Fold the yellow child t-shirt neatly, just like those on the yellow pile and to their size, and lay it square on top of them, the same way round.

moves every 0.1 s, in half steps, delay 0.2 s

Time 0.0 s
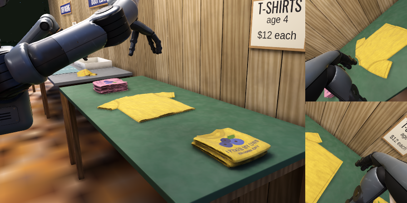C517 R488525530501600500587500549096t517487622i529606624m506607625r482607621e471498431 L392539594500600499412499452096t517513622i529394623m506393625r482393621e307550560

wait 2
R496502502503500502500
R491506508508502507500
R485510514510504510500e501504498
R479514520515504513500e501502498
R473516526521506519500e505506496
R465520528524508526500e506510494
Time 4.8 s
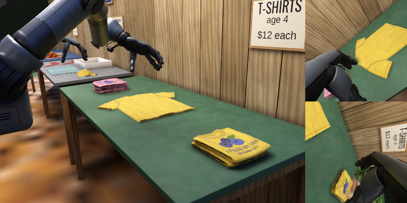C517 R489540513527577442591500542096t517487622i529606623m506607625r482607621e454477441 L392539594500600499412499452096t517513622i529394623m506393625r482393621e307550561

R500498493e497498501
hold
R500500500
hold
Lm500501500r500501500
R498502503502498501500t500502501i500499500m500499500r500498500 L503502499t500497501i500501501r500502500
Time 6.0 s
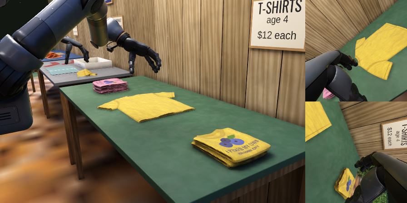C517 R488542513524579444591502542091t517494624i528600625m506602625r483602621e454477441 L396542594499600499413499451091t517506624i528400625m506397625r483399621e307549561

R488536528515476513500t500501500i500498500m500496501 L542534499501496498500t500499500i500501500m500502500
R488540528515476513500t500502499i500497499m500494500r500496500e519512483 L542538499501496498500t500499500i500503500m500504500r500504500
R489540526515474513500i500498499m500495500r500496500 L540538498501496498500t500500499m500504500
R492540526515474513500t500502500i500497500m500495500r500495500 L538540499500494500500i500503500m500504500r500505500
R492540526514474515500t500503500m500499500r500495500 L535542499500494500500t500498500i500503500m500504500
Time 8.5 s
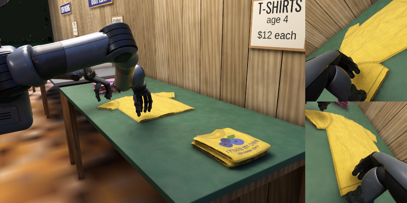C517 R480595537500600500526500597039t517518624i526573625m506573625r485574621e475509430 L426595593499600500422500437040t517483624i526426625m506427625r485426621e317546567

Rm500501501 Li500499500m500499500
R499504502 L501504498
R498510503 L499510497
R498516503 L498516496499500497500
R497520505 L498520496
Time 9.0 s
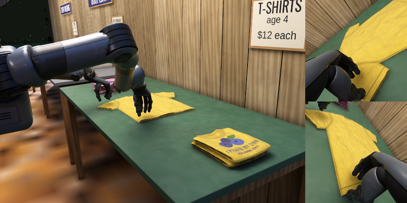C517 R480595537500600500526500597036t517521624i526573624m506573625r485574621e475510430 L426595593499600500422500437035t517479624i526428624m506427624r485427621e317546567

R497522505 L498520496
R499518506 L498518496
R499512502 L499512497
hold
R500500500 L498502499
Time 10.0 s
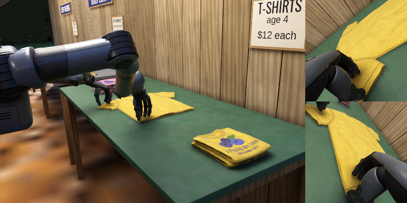C517 R480601539500600500526500597036t517521624i526573625m506573625r485574621e475514432 L425600592501600500422500437036t517479624i526428624m506427625r485427621e315549566

R500506500 L500506500
R500506500 L500506500
R498506499 L500506500
R499506497 L500504500
R501506498 L500504500
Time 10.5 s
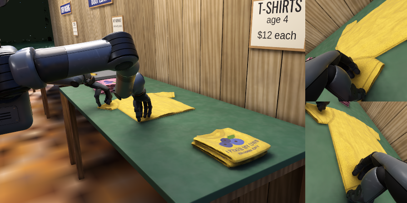C517 R480602539500600500526500597036t517521624i526573625m506573625r485574621e475515433 L425602592501600500422500437036t517479624i526428624m506427625r485427621e316550566

R500506500 L501506498
R500506500500500500500 L501506498
Rm500501500 L500506500
R499506497 L500506500
L500506500
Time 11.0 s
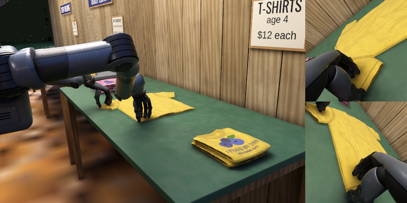C517 R480603539500600500526500597036t517521624i526573624m506572625r485574621e476516433 L425603592501600500422501437036t517479624i526428624m506427625r485427621e316551566

L502506501
hold
R500508500 L500504500
hold
hold
hold
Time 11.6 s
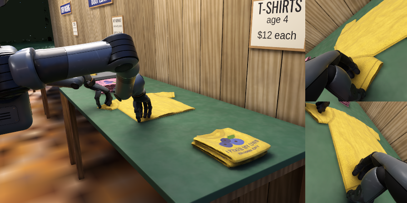C517 R479603539500600501526499597036t517521624i526573624m506573624r485574621e476516432 L425604592501600500422501437036t517479624i526428624m506427625r485427621e316551565

Ri500501501
L499506502
Rt500500499 L499508502
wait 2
Ri500501500m500501501 Lt500501500
Rt500500501
Rt500499501i500499500 Lt501500500i500499500m500501500
Rt500501500i500498500m500499500r500496500 L502508501t500497500i500501500r500505500
Rt501507499i500494499m500497499r501492500 Lt501491499i500504500m500503500
R501508503t501515497i499490498m500495499 L502508504t502481496i499509499m500505499r500504500
Rt502520495i499487497m500493498 Lt503473492i499514497m500508498r500503500
R502508501t502520494i499487497m500493499r500497500 L502508504t502478493i499513497m500508498r500504500
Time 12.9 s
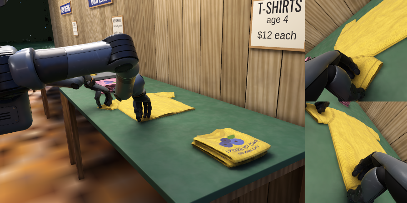C517 R479603539500600501526499597030t517524623i526570624m506571624r486568621e476517432 L425605592501600500422500437029t517475623i526430624m506429625r485431621e316551566

R502506501t501512497m500494499r500496500 Lt501491497i499507498r500505500
R502506501t500504499m500496500r500496500 L502504501t500500501i500503500m500503500r500505500
Rt499499501i500497500m500498501r500496500 L501506503t499504502i500502500m500501501r500504500
R502508501t499497502i500499501r500496500 L502508504t499505503i500501501r500503500
R502508501t499495502i500500501 Lt499506503i500499501m500500501r500503500
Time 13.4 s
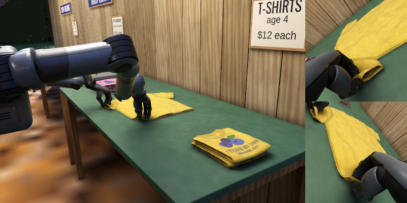C517 R480603540500600501526499597003t518541619i525559622m506562623r486562621e475517433 L426605593501600500422501437001t518456619i525440623m506438623r486437621e317552566

R502508501r500497500 L501508503i500498501m500499501
R502508504t500497501m500500501r500497500 Lt499508503i500495502m500497502r500498500
Rt500499501 L502510504t499508502m500498502
R502510504i500501501m500500501 L502510504i500494502m500497502r500499500
Rt501506499i500498500m500499501 Lt500501501i500498501m500499501r500503500
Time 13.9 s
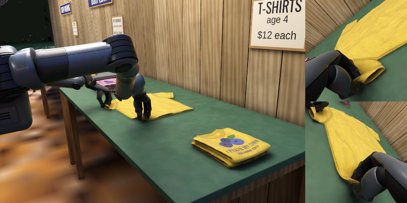C517 R480603540500600501526499597006t517536622i524557623m506560623r487557621e475517434 L427605593501600500422501437008t517464623i525441623m506438624r486439621e317552566

Rt501510497i500496499m500498500r500499500 L501510503t501494499i500501500m500501500r500504500
R502508504t501514495i499493498m500496499 L502510504t501487496i500505498m500502499
R502508504r500498500 Lt502480493i499510497m500505498r500502500
R502510504t502518493i499491497m500495499 L502510504t503479491i499511496m500505498
Ri499491497 Li499511496m500505498
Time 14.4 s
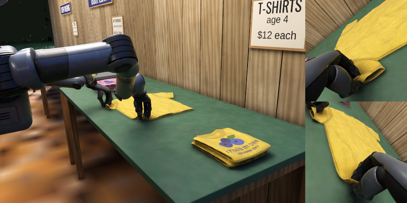C517 R480603541500600501526499597002t517538622i524555623m506558623r487555621e475517435 L427605594501600500422501437001t517459621i525442623m506440623r486442621e318552566

R502508504t503521491i499489496m500494498r500499500 L502508504t503481491i499512496r500501500
Rt503522490i499488495r500498500 Lt503481491m500504499
R502508504t503523490i499487495m500494498 L502510504r500501500
R502508504 L502510504t503480491m500505499r500502500
Li499513495
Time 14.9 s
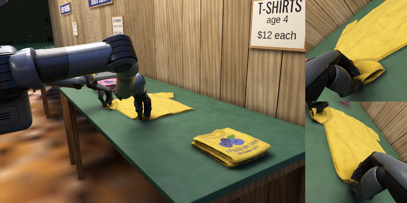C517 R480603541500600501526499597001t518538622i524554623m506557623r487553621e475517435 L428605594501600500422501437000t517457621i524442623m506442623r487443621e318553566

Rt503524490m500493498r500499500 Lt503479490m500505498
Lr500501500
Rt503525489i499486494m500493497r500499500 Lm500505498
R502510501m500493497r500499500
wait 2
R502508501 L500502504
R502504501 L502494504
R503500502 L504484505
R503494502 L507470504i499514495
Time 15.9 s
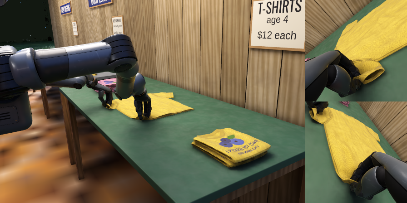C517 R480603542500600501526499597000t518538622i524554624m506556624r487551621e475517436 L428605594501600500422501437000t516457621i524442624m506443623r487446621e319553566

R505488503 L512460507500502500500
R505482503 L518456508500504500500
R509482505t503525489 L523456513500504500500t504479490m500506497
R510482506 L529456517500506500500r500501500
R512484507i499485494 L535460520499506502500
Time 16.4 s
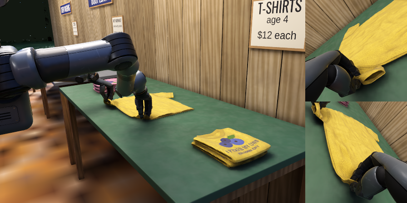C517 R481601543500600500526500597000t518538622i524555624m506556624r487551621e474515436 L431597596501600500421501438000t516457621i524443624m506443623r487446621e321550569

R516484509r500499500 L538464522499506502500i499514494
R517486510 L543470522500508500500
R516488509t503526489m500492497 L546476524500508500500
R517492510e494494510 L547480527500508500500
R517494510i499484493 L548484528500510500500
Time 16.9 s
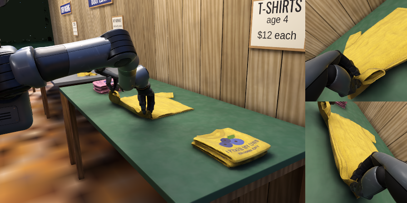C517 R485596545500600500526500597000t518538623i524554624m506556624r487550621e474513437 L440587601500600500418500443000t516456621i524442624m506443623r487447621e331548573

R519494511t503526488r500499500 L550492529500510500500
R518496508m500491496 L550498529501508498500
R518500508 L549504526501508498500
R517500510 L546510524500508500500
R516502509t503527488 L542516524502508501500
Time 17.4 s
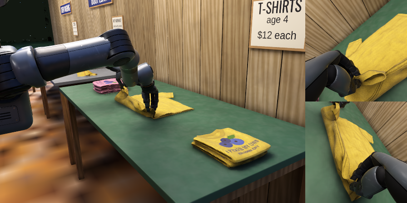C517 R490594547500600500526500597000t518538623i524555624m506555624r487549621e472513440 L454584609500600499413499450000t516456621i524442624m506443623r487447621e346550575

R514506508 L540522523502508501500
R512510507 L535526520500506500500
R512510507i499483493 L531530518501506498500
R510510506 L524536514
R507512504 L519538511500502500500
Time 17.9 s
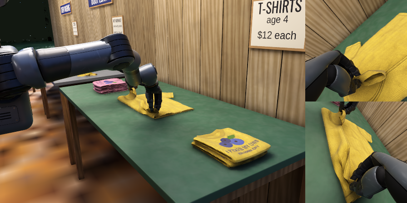C517 R494596550500600500526500597000t518538623i524555624m506555624r487549621e472517443 L465589616499600499410498456000t516456621i524442624m506443623r487447621e360552574

R504512500r500499500 L512536507500502500500
R503510499 L507530504
R502508501 L503524502
L502516501
R500502500
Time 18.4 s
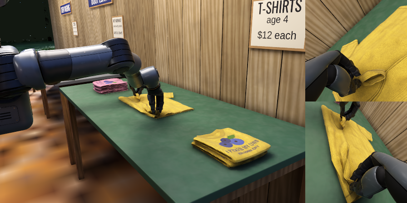C517 R496599551500600500526500597000t518538623i524555625m506555624r487548621e471520444 L470598618499600499409499459000t516456621i524442624m506443623r487447621e367555572

hold
hold
L498500499
R498500499
R494500494 L498500499
R492500491e502488492 L497500498
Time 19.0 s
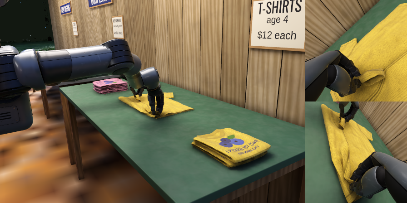C517 R496599551500600500526500597000t518538623i524555625m506555624r487548621e471520444 L470600618499600500409499459000t516456621i524442624m506443623r487447621e367555572

R491500488e502484492
R491498488 L497500498t504480491m500506498
R494500494t502520492i499488495m500495497r500503500 L500498500t503486494i499510496m500504498r500498500
R499500502t500508497i500496498m500499499r499507500 L503500502t502500500i500503499m500499500r500495500
R501500505t499494500i501507500m500508500r499512500 L508500502t501512502i500495500m500495501r499492500
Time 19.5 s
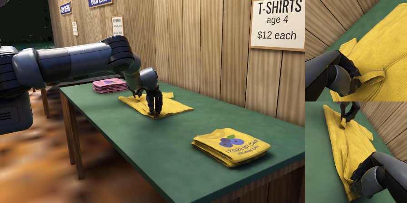C517 R494599549500600500526500597000t518538623i524555625m506555624r487548621e472518443 L469600618499600500409499459000t516456621i524442624m506443623r487447621e366556572

R501500505t499497500i500503500m500503500r499507500 L506500501i500497500m500497501r500495500
R501500505t499491501i501509500m500507501r499508500 L506500501t500515502i501492501m500493501r499492500
R501500505t500496500i500504500m500503500r500504500 L506500501t500506501i500497501m500497500r500497500
R501500505t500492500i501508500m500507500r499508500 L506500501t500506500i501494500m500494500r499494500
R501500505t500498500i500502500m500502500r500503500 L507498504t500501500i500498500m500498500r500498500
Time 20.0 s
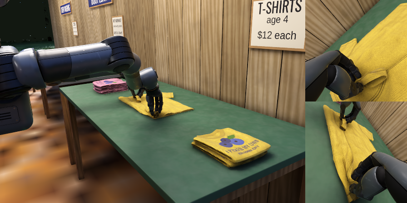C517 R494599550500600500526500597010t517534623i525560625m506560624r486559621e471518443 L471600619499600500409499459014t517468623i525438624m506438625r486438621e368556572

R501500505t500493500i501506500m500506500r499507500 L507498504t500505500i501494500m500495500r499494500
R501500505t500497500i500502500m500503500r500503500 L505500503t500502500i500498500m500498500r500497500
R501500505t500493500i501507500m500507500r499507500 L505500503t500506500i501494500m500494500r499494500
R501500505 L506500501m500496500
hold
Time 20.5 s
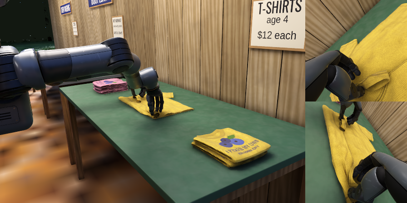C517 R495599551500600500526500597027t517525623i525568624m506568624r485569621e471519445 L472600619499600500409499459027t517475623i526431625m506431625r485431621e370555571

Ri500501500 Li500499500
R500498500 L500498500
hold
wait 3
R504500500503502499500 L504500500503502495500
R509500501508506498500 L509500501503502490500
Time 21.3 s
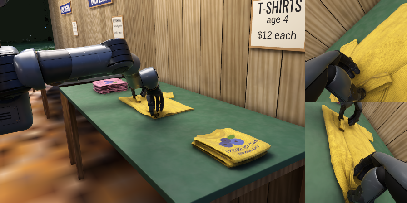C517 R495599552500600500526500597036t517521623i526573624m506573624r485573621e470520446 L473600620499600500409499459036t517479623i526427625m506427625r485427621e371555571

R511500497511508497500 L511500502504500489500
R511500497512508495500 L513500501504500489500
R513500498512508495500 L516500500506500490500
R517498498509510496500e505502491 L518498501507500488500
R520498498509512496500 L521498500505500487500
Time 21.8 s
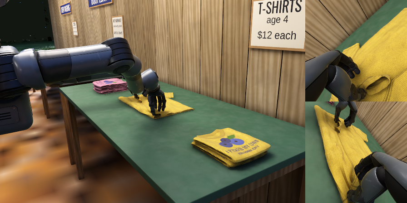C517 R497599552503600508531491595036t517521623i526573624m506573624r485573621e472519443 L476600620508600503409508460036t517479623i526427625m506427625r485427621e370557571

R519496499509512496500 L522498501504500489500
R519500499509512496500 L522498501504500489500
R522498499509512496500 L522496501507500488500
R520500498507512495500 L520498502507500488500
R519498499508512493500 L520498502504500489500
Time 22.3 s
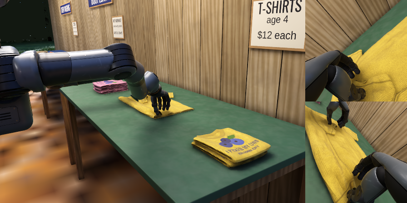C517 R502599552508598516541482590036t517521623i526573624m506573624r485573621e474523440 L483600621519598508410520460036t517479623i526427625m506427625r485427621e371559569

R519498499510512494500 L520500502504500489500
R522498499509512496500 L521498500506500490500
R522500499509512496500 L521498500506500490500
R519500499510512494500 L522498501505500487500
R517498498510510494500 L521498503505500487500
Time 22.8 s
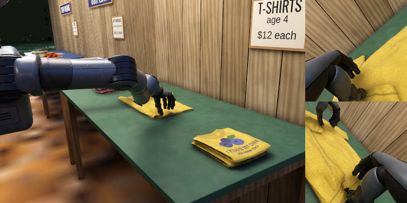C517 R508598552514596522550473583036t517521623i526573624m506573624r485573621e475531436 L488599621529595513413531462036t517479623i526427625m506427625r485427621e373562567

R518496497507510495500 L520496502504500489500
R514484499504510498500 L516482500
R509470501503510499500 L510470499
R506464501500508500500 L507462500501500498500
R504464500500508500500e502474504 L507462500
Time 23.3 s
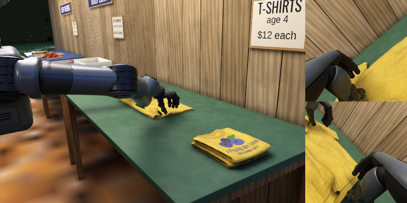C517 R513596552520594527556466575036t517521623i526573624m506573624r485573621e475537434 L494597622537592516416540463036t517479623i526427625m506427625r485427621e376563566

R506464501500508500500e502472504 L509464501e505480507
R506468501500506500500 L507466500
R504478500500504500500 L504478500
hold
hold
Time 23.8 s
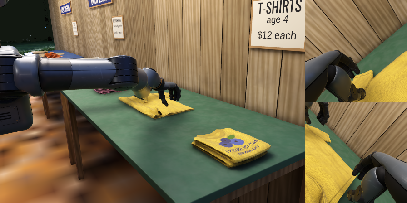C517 R515587552522594526561466571036t517521623i526573624m506573624r485573621e476531434 L496587622537591516416541463036t517479623i526427625m506427625r485427621e377559567

hold
R477508500
R455516502
R445520503
R447522504
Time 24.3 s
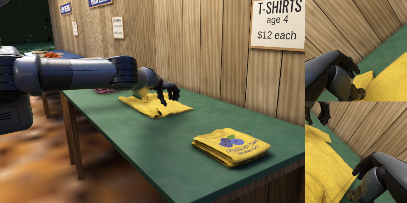C517 R511588552522594526562466571036t517521623i526573624m506573624r485573621e476531434 L496587622537591516416541463036t517479623i526427625m506427625r485427621e378559567

R453530501e498514503
R467536497
R487534499
R502528501
R515516502
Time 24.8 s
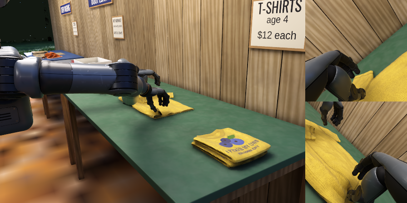C517 R500595553522594526562466571036t517521623i526573624m506573624r485573621e475535434 L496587622537591516416541463036t517479623i526427625m506427625r485427621e378559567

R523506504
R525500505
R522500506501500498500
R524500507
R524502507
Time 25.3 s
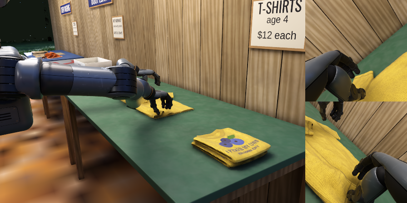C517 R505598554522594526562466571036t517521623i526573624m506573624r485573621e474538435 L496587622537591516416541463036t517479623i526427625m506427625r485427621e377559567

R525500505
R524500507e495494509
R524500507
R525500505
R525500505
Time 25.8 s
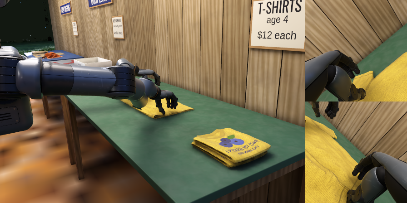C517 R511598556523594526561466571036t517521623i526573624m506573624r485573621e473539438 L496587622537591516416541463036t517479623i526427625m506427625r485427621e377559567

R522498506
R517486503
R511470502
R509464501500500500500
R508466498
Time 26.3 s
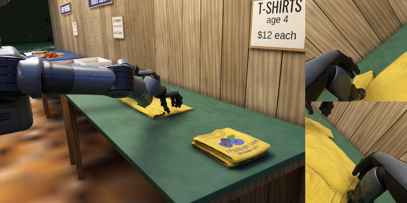C517 R517597557523594526561466571036t517521623i526573624m506573624r485573621e472538441 L496587622537591516416541463036t517479623i526427625m506427625r485427621e378559567

R505480499
hold
R500500500
hold
L499498497
R499496497499504502500 L499496495499502502500
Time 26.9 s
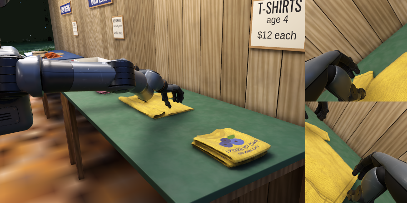C517 R518591557523594526561466571036t517521623i526573624m506573624r485573621e473534440 L496587622537591516416541463036t517479623i526427625m506427625r485427621e378559567

R497492494498508503500 L497496494500504504500
R494486490497512505500e503480499 L497494489499506506500
R495480485495516504500e503474499 L497494485498506508500
R495476481494522506500e502474501 L498490480498508511500
R493476480493526508500e500478504 L495490476497512512500
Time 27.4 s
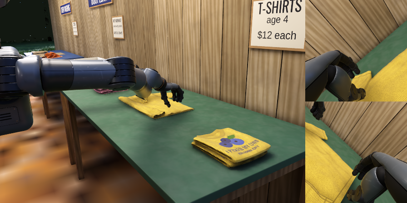C517 R518589555522595523567469567036t517521623i526573624m506573624r485573621e473532440 L496586620535593514414538465036t517479623i526427625m506427625r485427621e377558568

R491478479493526508500e500478507 L495490476497512512500
R492480477493526508500 L495490476497512512500
R492478477495526509500 L496488475497512512500
R493482475494526510500 L496490475496512511500
R493484475492526509500 L496488475496510511500
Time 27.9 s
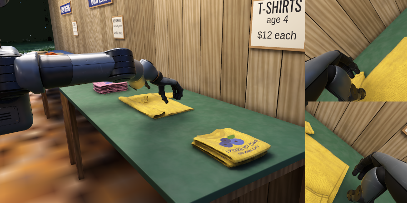C517 R516583549519597513583477551036t517521623i526573624m506573624r485573621e473526441 L494584614525596509407527474036t517479623i526427625m506427625r485427621e377554570

R492488474493526508500 L496488475497510512500
R493490473495528509500 L495490476497512512500
R494490471497530510500 L495490476497512512500
R494490471498530511500e498486503 L496490475497512512500
R494490471498530511500 L496490475497512512500
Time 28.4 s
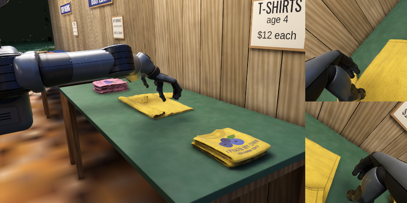C517 R514580542513599504595487528036t517521623i526573624m506573624r485573621e473523441 L493581607515599505403516484036t517479623i526427625m506427625r485427621e379550570

R495492469497530510500 L496488475497512512500
R493496468497530510500 L495490476497510512500
R493496473498526508500 L497490477497510510500
R495498476498522508500 L497494482497508510500
R497500482499516506500 L498494487498506508500
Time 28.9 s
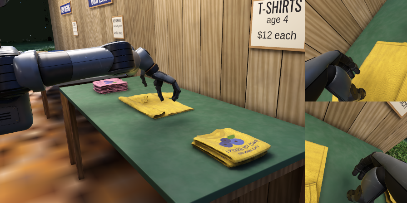C517 R512578533504600501600496501036t517521623i526573624m506573624r485573621e473521441 L491579600505600501400505494036t517479623i526427625m506427625r485427621e382546570

R498500487500512504500 L499496490500504504500
hold
R499498497
hold
hold
